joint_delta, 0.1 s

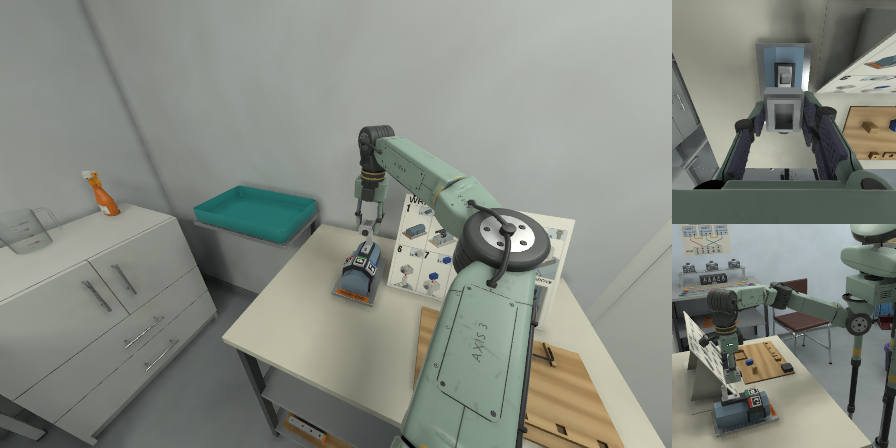R joints 20 111 -87 66 -71 101 49, 812 154 995, 0 0 -100, -1 -100 0, 43. Torso joints 609. Base. Camera 239 33 1360, 79 31 -53, 37 -93 0

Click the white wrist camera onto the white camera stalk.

R502498500503499497499491 B500500500
